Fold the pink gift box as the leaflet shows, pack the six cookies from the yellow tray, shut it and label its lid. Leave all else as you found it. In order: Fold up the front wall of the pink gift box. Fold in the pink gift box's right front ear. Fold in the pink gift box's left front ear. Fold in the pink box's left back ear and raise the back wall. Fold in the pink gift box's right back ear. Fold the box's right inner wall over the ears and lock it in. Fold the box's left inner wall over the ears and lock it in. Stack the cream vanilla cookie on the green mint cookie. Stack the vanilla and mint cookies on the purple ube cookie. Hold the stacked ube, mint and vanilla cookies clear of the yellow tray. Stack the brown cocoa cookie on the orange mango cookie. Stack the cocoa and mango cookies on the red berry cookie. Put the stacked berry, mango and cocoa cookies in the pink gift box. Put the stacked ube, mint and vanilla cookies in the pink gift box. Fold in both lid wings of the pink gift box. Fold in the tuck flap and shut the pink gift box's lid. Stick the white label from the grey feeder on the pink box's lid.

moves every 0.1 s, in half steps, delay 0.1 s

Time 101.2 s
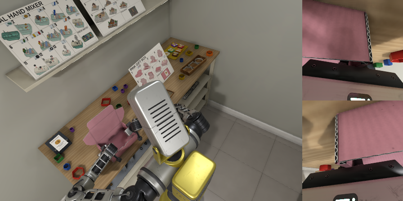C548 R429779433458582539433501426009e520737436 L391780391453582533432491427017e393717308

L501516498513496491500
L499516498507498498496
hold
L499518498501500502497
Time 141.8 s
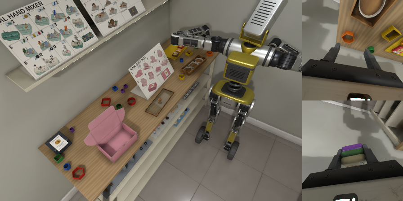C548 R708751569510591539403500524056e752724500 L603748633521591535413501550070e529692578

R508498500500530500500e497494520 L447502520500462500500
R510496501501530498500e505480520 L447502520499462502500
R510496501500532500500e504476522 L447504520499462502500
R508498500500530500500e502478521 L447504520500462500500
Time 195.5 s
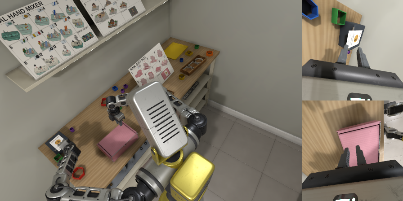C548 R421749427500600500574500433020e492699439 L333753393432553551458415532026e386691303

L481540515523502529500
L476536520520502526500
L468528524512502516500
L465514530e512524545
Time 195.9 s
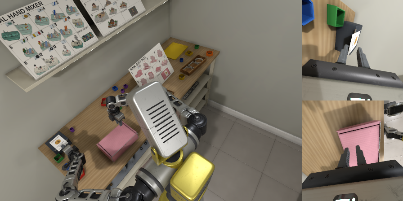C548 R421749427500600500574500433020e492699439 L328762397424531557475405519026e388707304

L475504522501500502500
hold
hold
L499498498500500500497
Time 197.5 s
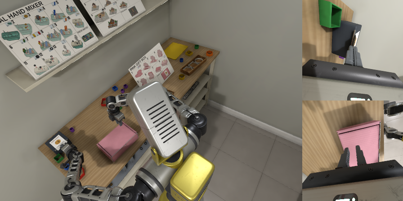C548 R421749427500600500574500433020e492699439 L324762400424529558477404518000e390711311

L502428501
L501418498
L500444500e493458490
L498480499e497482497
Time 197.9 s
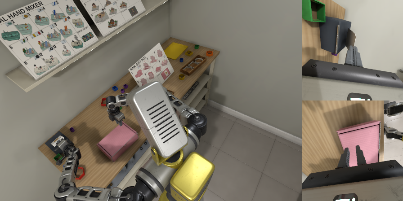C548 R421749427500600500574500433020e492699439 L324748400424529558477404518000e388703307

L499498502e500496500
hold
L508496500
L548490501502502501500
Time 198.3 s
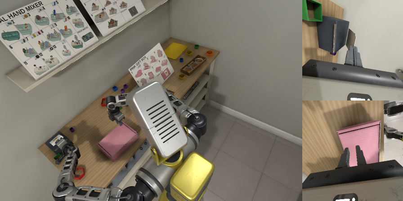C548 R421749427500600500574500433020e492699439 L324747400424529558477404518000e387700307

L588482504
L609480503501502502500
L613484505501502502500e498492491
L611488504503504503500e499494502
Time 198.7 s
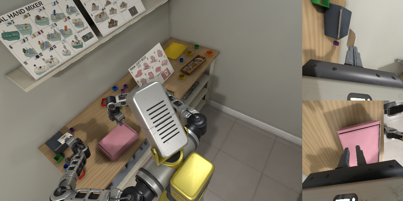C548 R421749427500600500574500433020e492699439 L343744401424528559478404517000e387699303

L613492505
L615496505501502502500
L615500505501502502500
L615504505501504502500
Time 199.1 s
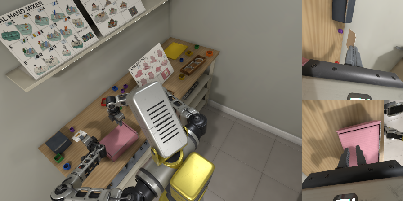C548 R421749427500600500574500433020e492699439 L367742402425526561480403516000e387699304

L615506505503504503500e512524545
L615512505e517526557
L613516505501502502500
L611520504501504502500
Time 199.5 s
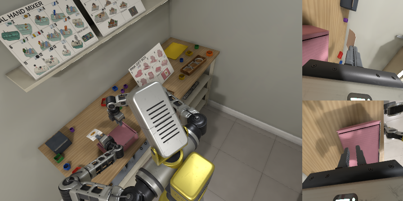C548 R421749427500600500574500433020e492699439 L392744403426524563482403515000e389704314

L611522504501504502500
L611524504501502502500e547546571
L603526504501502502500e550542566
L563518503
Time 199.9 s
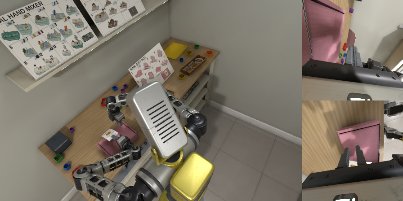C548 R421749427500600500574500433020e492699439 L415749404427522565484402515000e397714328

hold
L500500500
hold
L500502500
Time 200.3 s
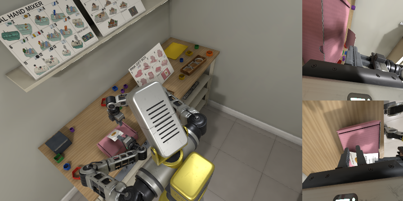C548 R421749427500600500574500433020e492699439 L421751404427521566485402514000e401717333

L499514502
R495502495 L501528502
R469514469 L505532497
R444530441e441508452 L508528494
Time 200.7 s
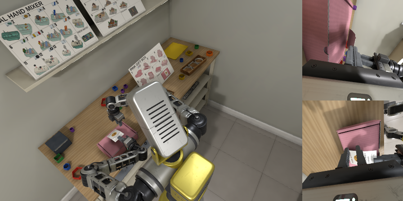C548 R420750426500600500574500433020e492699438 L421754404428521566485402514000e402719333

R442556438e440520446 L506522493
R459574455e459530455 L504520495
R479568478 L501516498
R494544492 L498514501
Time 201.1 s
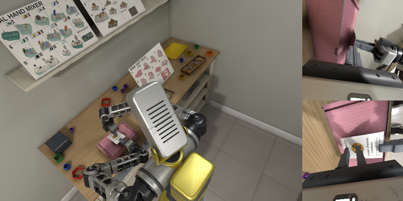C548 R409762415501600500574499433020e481703428 L422759403428521566485402514000e403722333

R500522500 L497508503
hold
hold
hold
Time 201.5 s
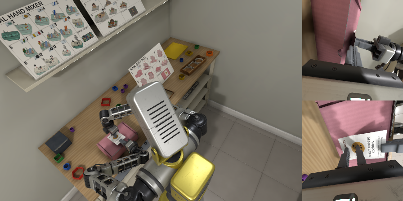C548 R409765414500600500574500433020e480705427 L422761403428522566484402515000e404723332

L497494503
L501492498501502502514
L507490481501510502500
R502506501502502501500 L512494458500520500500
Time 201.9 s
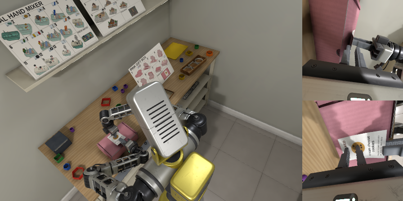C548 R409765414500600500574500433019e480705427 L423760402428521567485402515014e404723332

R505490497 L497490445499520498500e460490435
R511470491 L477486442497516497504e455488415
R536464467 L458480441495510496500
R561476446 L443476443493506494507
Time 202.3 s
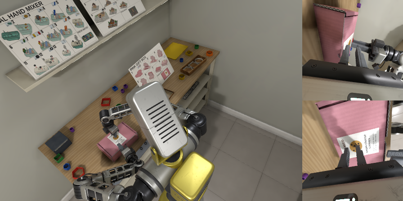C548 R411761413500600500574500432020e481704428 L420757391438524575485403518018e396720320

R550504454 L435476442491502493500
R525528476 L433478442491502493508e471436396
R508536492 L435478442493502494500e481438389
R504530499 L440478446493502494507e497456377
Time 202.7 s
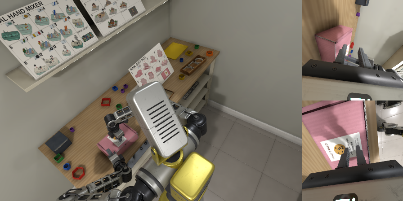C548 R419763405500600500574500432020e486706433 L407752378441531575481405524033e388708298

R502516501 L464488465e503480414
L487496488
R500506500 L498500501
hold
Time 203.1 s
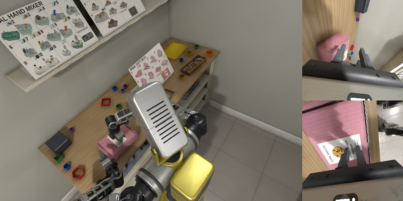C548 R420766405500600501574501432020e486708432 L401750372443534575479406527040e388703281

hold
hold
R502468501
R505430504498500499500 L500500500500500500506
R522416512498500506500e527456530
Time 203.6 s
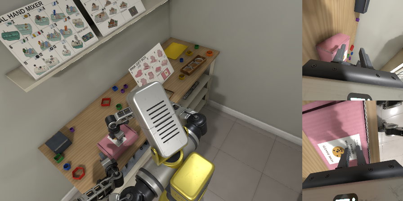C548 R420764405500600500574500432020e486707433 L400750372442534574479406527040e388703281

R544428523499500512511 L500500500500500500506
R561448536498500516500
R570464540497502518518 L502500501500500500506
R574472541497502518500 L500500500
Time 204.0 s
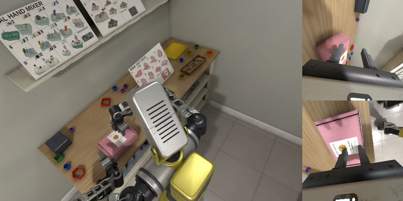C548 R428748410492600499573506432031e497700442 L400750372443534574479406527052e388702281

R576472542497500518516 L500500500500500500506
R575472544497500518500
R568474540497502518516 L500500500500500500506
R544484523
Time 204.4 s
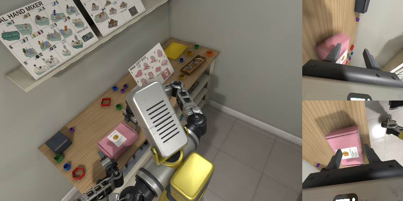C548 R444742419478597498571515432064e520700451 L400750372443534575479406527064e388703281

hold
hold
hold
R501500502
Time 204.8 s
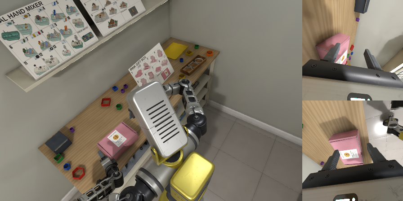C548 R449740422474596497570517431080e529699452 L400750372443534575479406527070e388703281

hold
hold
hold
hold
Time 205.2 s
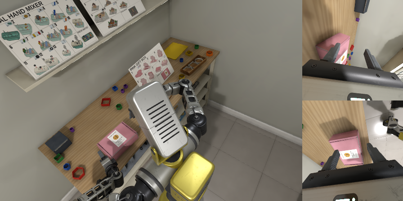C548 R449740422474596497570517431080e529699452 L400750372443534575479406527070e388703281

hold
hold
hold
hold
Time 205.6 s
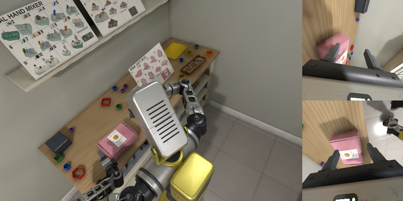C548 R449740422474596497570517431080e529699452 L400750372443534575479406527070e388703281

hold
hold
hold
hold
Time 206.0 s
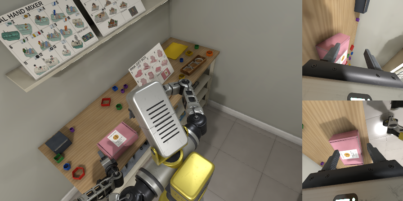C548 R449740422474596497570517431080e529699452 L400750372443534575479406527070e388703281

done
